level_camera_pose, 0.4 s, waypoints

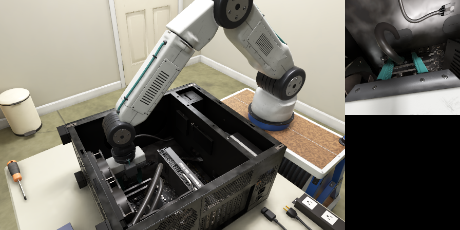R -140 652 501, 5 100 -6, 85 -1 53, 50. Camera 721, 0 60 80, 100 1 0
R465663375505600494585499553050

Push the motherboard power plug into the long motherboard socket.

R466665374506600492585499553040
